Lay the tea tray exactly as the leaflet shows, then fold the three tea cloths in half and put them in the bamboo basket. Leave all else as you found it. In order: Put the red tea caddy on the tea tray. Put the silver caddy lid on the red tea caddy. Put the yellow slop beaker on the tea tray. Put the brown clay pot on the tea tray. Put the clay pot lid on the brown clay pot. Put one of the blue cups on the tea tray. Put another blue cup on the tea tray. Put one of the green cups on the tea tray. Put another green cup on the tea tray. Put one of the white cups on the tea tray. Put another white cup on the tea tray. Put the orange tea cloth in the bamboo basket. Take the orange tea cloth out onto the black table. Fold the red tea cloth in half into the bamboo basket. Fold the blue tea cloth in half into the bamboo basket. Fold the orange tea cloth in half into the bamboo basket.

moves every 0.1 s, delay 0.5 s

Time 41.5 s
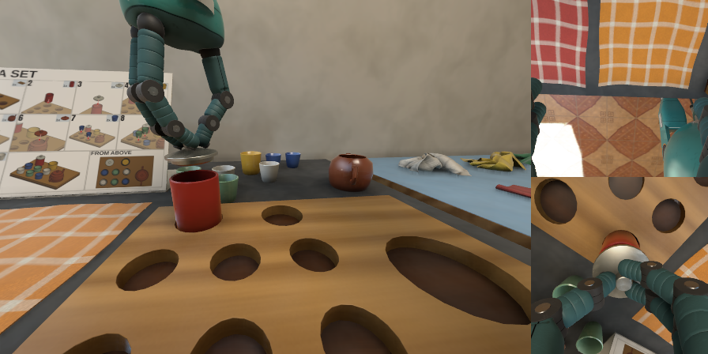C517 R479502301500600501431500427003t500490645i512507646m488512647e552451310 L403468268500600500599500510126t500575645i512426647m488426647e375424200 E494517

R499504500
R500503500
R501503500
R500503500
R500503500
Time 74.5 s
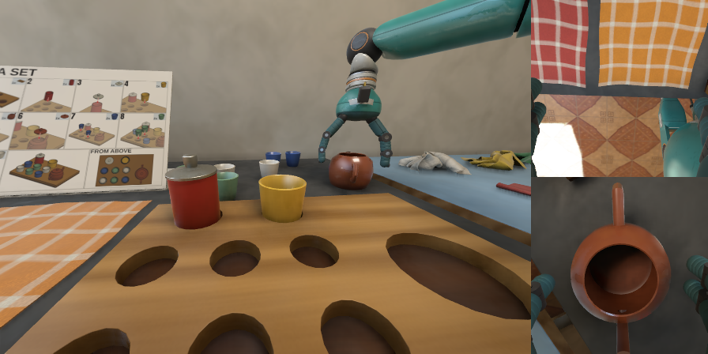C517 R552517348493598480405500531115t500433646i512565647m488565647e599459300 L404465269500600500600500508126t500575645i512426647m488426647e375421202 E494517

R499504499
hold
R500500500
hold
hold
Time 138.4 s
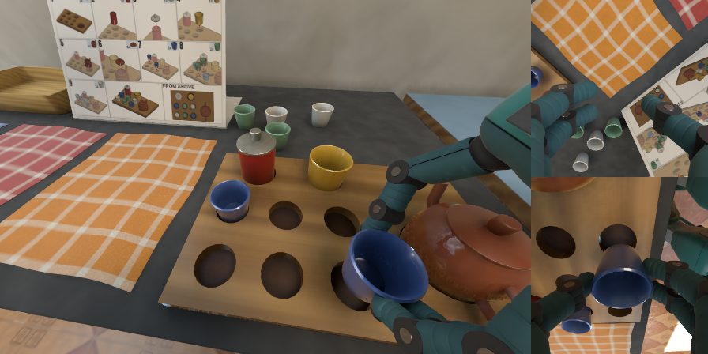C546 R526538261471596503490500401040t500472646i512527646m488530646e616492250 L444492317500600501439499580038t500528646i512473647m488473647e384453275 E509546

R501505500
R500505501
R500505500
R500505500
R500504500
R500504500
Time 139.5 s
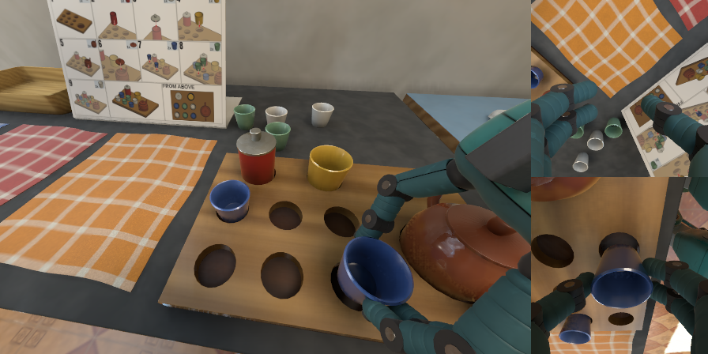C546 R526543261471596503490500401040t500472646i512527646m488530646e616494248 L444492317500600501439499580038t500528646i512473647m488473647e384453275 E509546

R500504500
R500505500
R500505500
R500504500
R500504500
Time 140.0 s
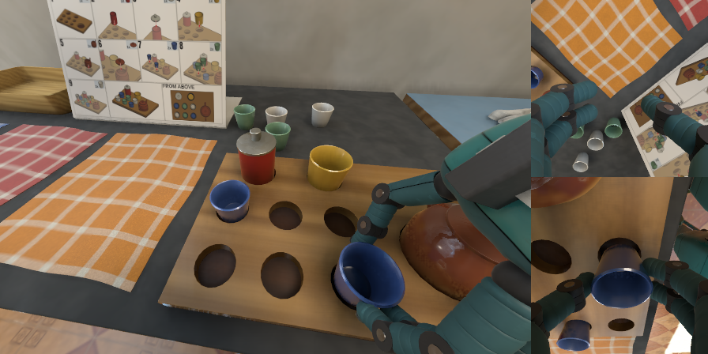C546 R526546261471596503490500401040t500472646i512527646m488530646e616496247 L444492317500600501439499580038t500528646i512473647m488473647e384453275 E509546

R500505500
R500505500
R500503500
R500500500
hold
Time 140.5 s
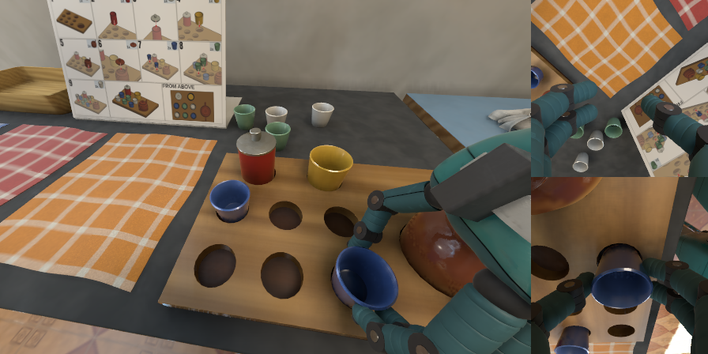C546 R526548261471596503490500401040t500472646i512527646m488530646e616497247 L444492317500600501439499580038t500528646i512473647m488473647e384453275 E509546

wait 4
Rt500509498i500493499m500491498
Rt500504499i500497499m500496499
Rt500499500i500501500m500501500
Rt500498500i500502500m500502500
Rt500497500i500503500m500503500
Rt500496500i500504500m500504500
Rt500490500i500510500m500509500
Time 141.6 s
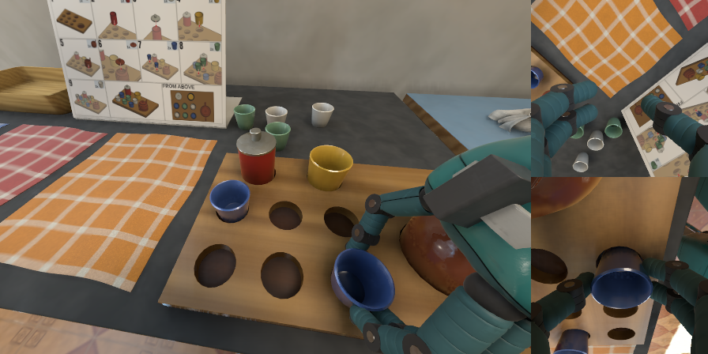C546 R526549261471596503490500401043t500470646i512528646m488532646e616498246 L444492317500600501439499580038t500528646i512473647m488473647e384453275 E509546

Rm500507500
Rm500504500
hold
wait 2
R500495500t500497500i500504500m500503500
R500490500
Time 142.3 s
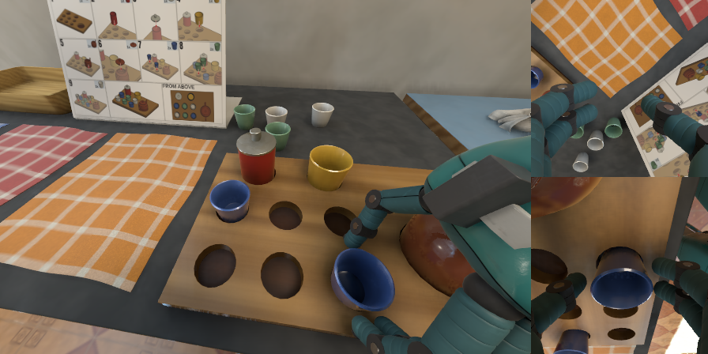C546 R526547262471596502491500400061t500460646i512538647m488539646e616495248 L444490317500600501439499579038t500528646i512473647m488473647e384450275 E509546

R501485501i500503500
R501480502
R502477506500502500500
R503477511500504500500
R505478517499509499500
R506478522499513498500
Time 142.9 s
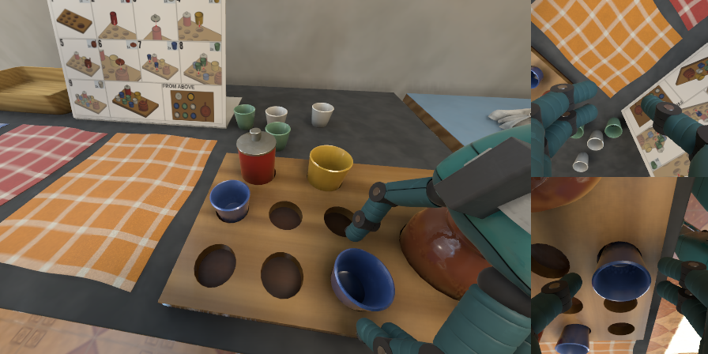C546 R526545261471596503490500401067t500457646i512542646m488541646e616495248 L444492317500600501439499580038t500528646i512473647m488473647e384453275 E509546

R506479527499515497500
R504481531499516497500
R500485529498516497500
R497489525498516497500
R495493523498516498500
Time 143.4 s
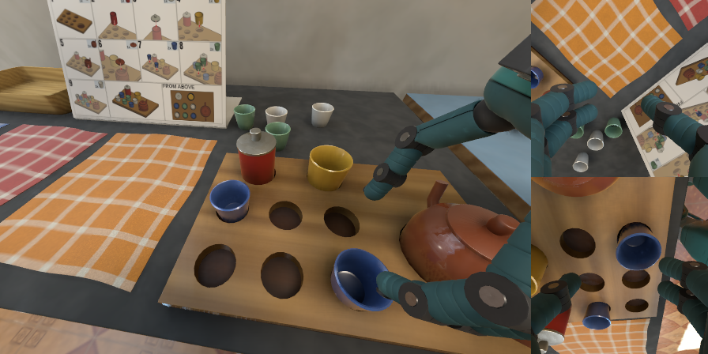C546 R528533269473596506477500403068t500457646i512542646m488542646e617487252 L444492317500600501439499580038t500528646i512473647m488473647e384453275 E509546

R494494522498516498500
R493495523498516497500
R491496523497516497500
R491496524497516498500
R491496524498515498500
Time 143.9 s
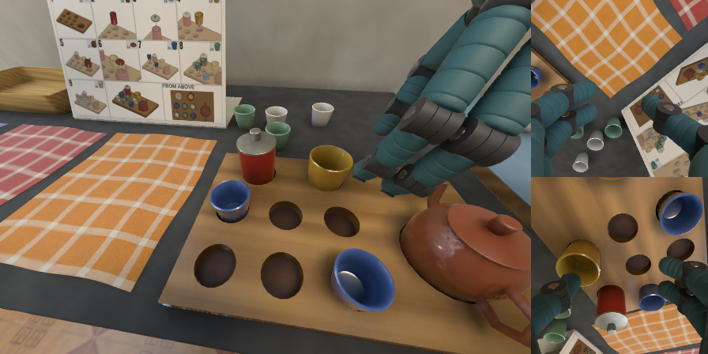C546 R528523285481598509449498414068t500457646i512542646m488542646e610479261 L444490317500600501439499579038t500528646i512473647m488473647e384450275 E509546

R491496524498516497500
R490496523497516497500
R490496523497516498500
R491497523498516498500
R492498522498516497500
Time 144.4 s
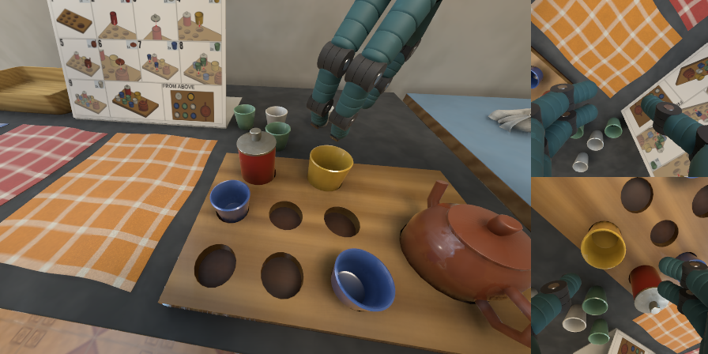C546 R524520298488599509425497434068t500457646i512542646m488542646e600477270 L444490317500600501439499579038t500528646i512473647m488473647e384450275 E509546

R491500522498515497500
R488502525497515498500
R486504529497515499500
R486508528498515500500
R487510524498513500500
